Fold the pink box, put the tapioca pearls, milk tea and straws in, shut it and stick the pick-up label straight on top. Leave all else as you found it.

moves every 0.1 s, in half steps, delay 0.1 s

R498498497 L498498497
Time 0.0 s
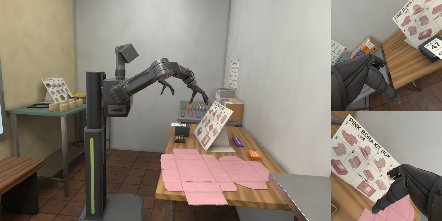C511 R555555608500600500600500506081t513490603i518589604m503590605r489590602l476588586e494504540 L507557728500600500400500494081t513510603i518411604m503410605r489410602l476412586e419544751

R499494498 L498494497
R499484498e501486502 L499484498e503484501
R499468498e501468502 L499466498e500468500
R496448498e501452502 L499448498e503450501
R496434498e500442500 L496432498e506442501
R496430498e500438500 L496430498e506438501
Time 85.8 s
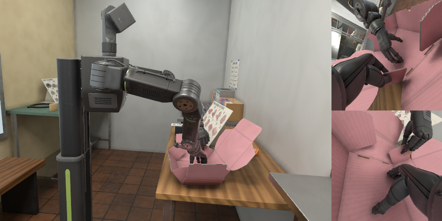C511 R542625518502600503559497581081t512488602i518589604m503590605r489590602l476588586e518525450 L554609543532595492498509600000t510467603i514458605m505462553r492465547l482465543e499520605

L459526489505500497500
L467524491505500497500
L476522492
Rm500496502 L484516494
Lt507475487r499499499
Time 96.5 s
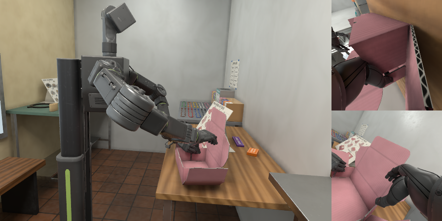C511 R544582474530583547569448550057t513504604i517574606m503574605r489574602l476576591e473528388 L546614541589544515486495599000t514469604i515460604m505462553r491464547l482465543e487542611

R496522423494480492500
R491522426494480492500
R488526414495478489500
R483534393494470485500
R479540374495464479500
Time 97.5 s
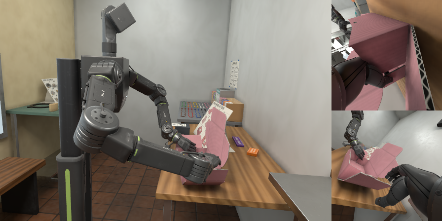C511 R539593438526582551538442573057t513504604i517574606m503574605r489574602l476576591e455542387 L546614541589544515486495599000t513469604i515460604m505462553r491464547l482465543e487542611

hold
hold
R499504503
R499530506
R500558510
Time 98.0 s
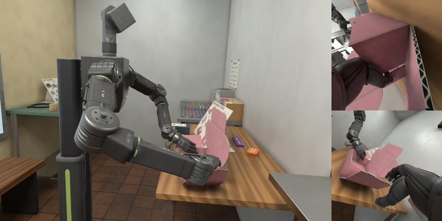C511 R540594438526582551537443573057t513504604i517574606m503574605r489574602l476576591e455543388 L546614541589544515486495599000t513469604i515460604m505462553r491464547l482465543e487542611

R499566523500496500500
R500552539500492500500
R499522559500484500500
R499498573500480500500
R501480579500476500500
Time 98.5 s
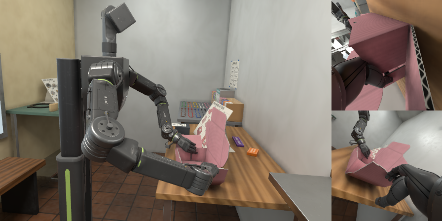C511 R540603445522582553532442575057t513504604i517574606m503574605r489574602l476576591e459550393 L546614541589544515485495599000t513469604i515460604m505462553r491464547l482465543e487542611

R500472582499476498500
R499474590499482498500
R494480598
R494494601
R493504597
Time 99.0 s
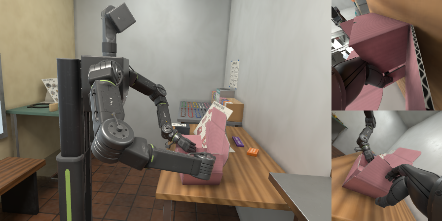C511 R539599463517582555523443578057t513504604i517574606m503574605r489574602l476576591e464552395 L546614541589544515485495599000t513469604i515460604m505462553r491464547l482465543e487542611

R494518587
R494526577500500500500i500501500
R493532565
R495534557498498501500i501501500
R499528544487494502500e526514524
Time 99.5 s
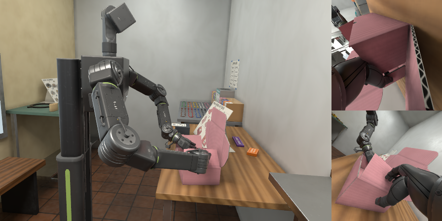C511 R539604477516582555523443578057t513504604i517573606m503574605r489574602l476576591e467557400 L546614541589544515485495599000t513469604i515460604m505462553r491464547l482465543e487542611

R502522535473488506500
R506516527461484507500
R507514522455480509500i500501499
R509514520452480508500
R508514519452480508500i499500500
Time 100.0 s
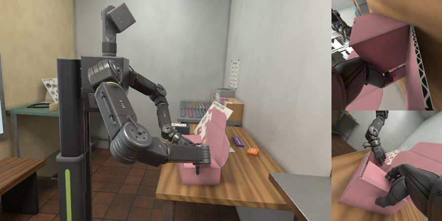C511 R539608482508592537517462591058t513504604i518575605m503574605r489574602l476576591e477554403 L546614541589544515485495599000t513469604i515460604m505462553r491464547l482465543e487542611

R504518517451478507500
R502524513453476505500
R497530509455474504500i500499500
R496532508456474503500
R493526504467482501500
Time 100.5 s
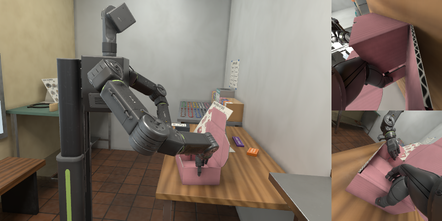C511 R539613484501600509503491600058t513504604i517574605m503575605r489574602l476576591e489550409 L546614541589544515485495599000t513469604i515460604m505462553r491464547l482465543e487542611

hold
hold
R498502501497498499500
hold
hold
R502510499493500500500t500504500r500497500l500497500 Lt508470485i505522487
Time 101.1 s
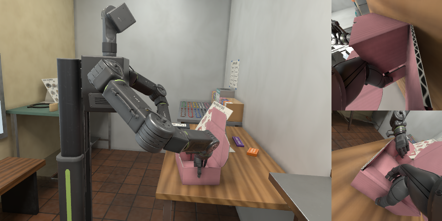C511 R539615484500600500498500600058t513504604i517574605m503575605r489574602l476576591e491550411 L546614541589544515486496599000t513469604i515460604m505462553r491464547l482465543e487542611

R505518497487500499500t500506500r500495500l500495500
R505524494478500500500t500506500m500500501r500494500l500495500
R503524493474500501500t500505500i500499500m500500501r500495500l500495500
R501520494471500500500t500505500m500501500r500501500l500495500
R499516496473500499500m500500499l500495500
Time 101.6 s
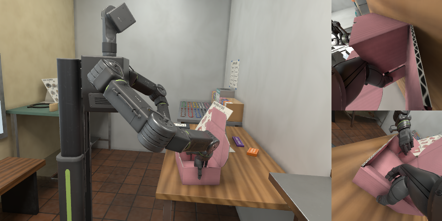C511 R540618483500599490498510599051t513511604i517574605m503575606r489569602l477569592e494550414 L546614541589544515485495599000t513469604i514459605m505462553r491464547l482465543e487542611

R499510496480500499500t500499500i500499500r500500501l500498500
Rt500506500i500495501m500498500l500504500
R499504498i500495500m500498500
R499502498t500508499m500498500l500503500
R498502497t500505500r500498500
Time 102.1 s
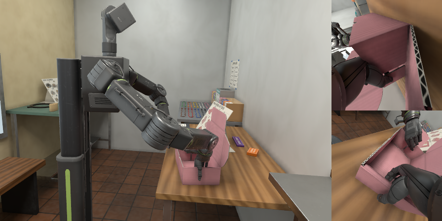C511 R540619482500598480498520598045t513515604i517571605m503573605r489570602l477570592e495549416 L546614541589544515486495599000t513469604i514459605m505462553r491464547l482465543e487542611

R499502496t500503500m500499500
R498502494i500497500r500497499
R500502493
R500502493t500504500i500494500m500497500l500497500
R500500493r500497500
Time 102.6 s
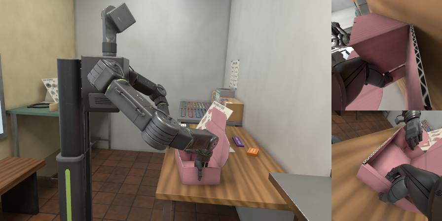C511 R540619481500598479498521598041t513518604i517570605m503572605r489569602l477570592e495549415 L546614541589544515486496599000t513469604i514459605m505462553r491464547l482465543e487542611

R500500493i500494500m500497500l500497500
R500500493t500503500i500494500m500497500r500497500l500497500
R500498493t500504499m500497500r500499500
R499498491502500499500t500504499i500495500m500497500l500498500
R497498492512500499500t500503499i500494499r500499500l500498500
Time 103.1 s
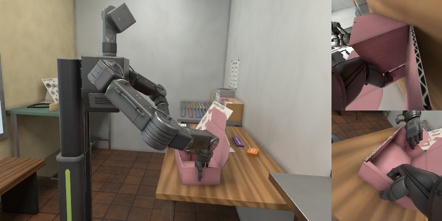C511 R540620480500598479498521598032t513523604i518567606m504568605r489567602l477565592e495549415 L546614541589544515486496599000t513469604i514459605m505462553r491464547l482465543e487542611

R499500491523500501500t500502500m500497500l500498500
R499502491527500501500l500498500
Rt500502500
Ri500495500m500497500l500498500
Ri500494500
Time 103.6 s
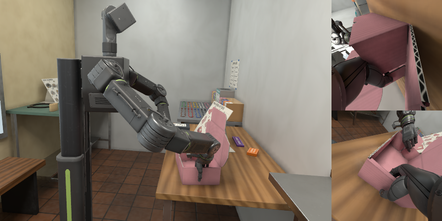C511 R540620479500600491498509600028t513526603i518565605m504567605r489566602l477562592e492550412 L546614541589544515486496599000t513469604i514459605m505462553r491464547l482465543e487542611

Rt500503499m500497499r500499500
Rt500505499i500493499m500496499l500499500
R498498501t500506499i500492499 L500498500500500500500
Rt500507498i500491498m500496499r500499500
Rt500508498l500499500
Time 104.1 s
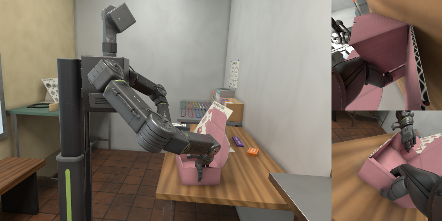C511 R540620479500600492498507600026t513527603i518564605m504565605r489565602l477561592e492550412 L546614541588544515486495599000t513469604i514459605m505462553r491464547l482465543e487542611

R499500498t501509497i499490498m500495499r500498500 L497500499
Rt501511496l500499500
Rt501512496r500498500
Rt501513496i500490498r500498500 Lt508469482i506525484
R499498498507500500500t501514495i500489498m500495499 L497502499501500497500t509462475i508533476
R501500494517500500500 L497504499t509461473i509533474
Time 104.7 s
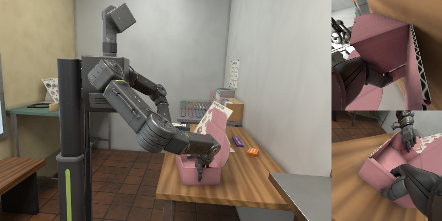C511 R540620479500600493498507600024t513527603i518563605m503564605r489564602l477560592e491550412 L546614541589544515486496599000t513468604i514459605m505462553r491464547l482465543e487542611

R501500494519500499500t502516494i500487498m500494499r500497500l500499500 L497504499501498494500
hold
Rt502517493i499486497
Rt502518493i499485496m500493498r500496499
Rt502519492i499484496l500498500
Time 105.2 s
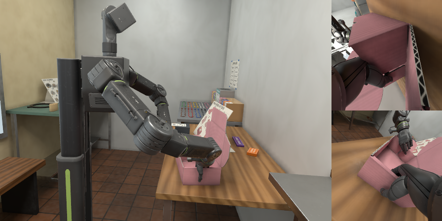C511 R540620478500600501497499600022t513529603i518562606m503564605r489563602l477560592e490551411 L546614541589543515485496599000t513468604i514459605m505462553r491464547l482465543e487543611

hold
Rt503521491i500484496m500493498r501496499
hold
Rt503522490i500484495m500493498r500496499l500497500
R497498507t503523489i499484495
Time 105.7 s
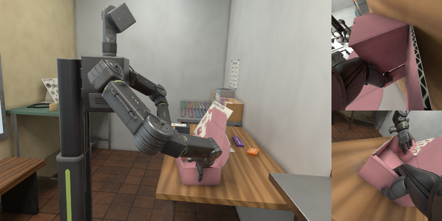C511 R541620478500600501497499600016t513531602i518559605m503560605r490561602l477559592e490551411 L546614541589543515485495599000t513468604i514459605m505462553r491464547l482465543e487543611

Rt503524489i499484495m500493499
Rt503524488i499484495r500497500l500497499
Rt503524488i499484495m500494499r500497500l500496499
Rt503524487i500483494m501493498
Ri500484494m501494498r500497500l500497500
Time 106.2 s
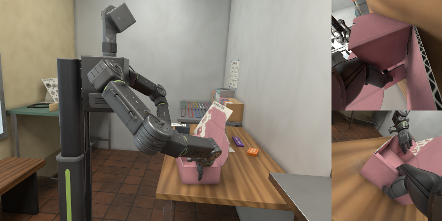C511 R540620478500600501497499600005t513537601i517554604m503555604r489557601l477556591e490552411 L546614541589543516485495599000t514468604i514459605m505462553r491464547l482465543e487543611

Rt504523487i500483494m500494498l500496500
Rt504525486m500494498r501497500
Rt504526484i499482493m500493498r501496499
Rt504528483i498481492l501496499
Rt504529481i498480491m500492497r500496499l501495499
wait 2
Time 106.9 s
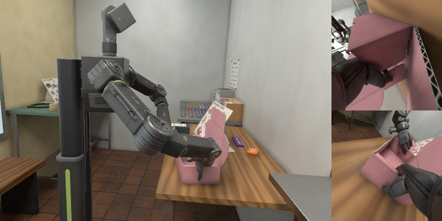C511 R540620479500600501497499600003t515537602i522552604m503553604r490554601l478554591e490552411 L546614541589543516485495599000t514467604i514459605m505462553r491464547l482465543e487543611

hold
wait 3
R499504498507500500500t502528483i493482492m500494498
R499508498513502501500t501523488i493484494m500496499
R499512498t500519490i493486494m500497499r500498499l500497500
R500516500t500517492i495487495m500498499
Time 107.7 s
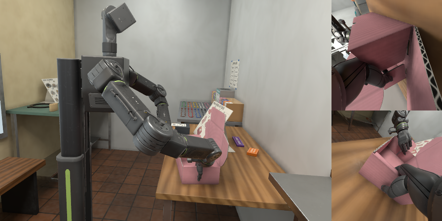C511 R540621479500600505498495600004t515536602i520552605m503553605r490554601l478554591e489552411 L546614541589543516485495599000t514467604i514459605m505462553r491464547l482465543e487543611

R500520500503500501500t501515493i498489496
R500524500t501514494i499491497m501499499r500499500
R500528500t501515494i500491497m500497499l499498500
R500530500t501514494
R500532500
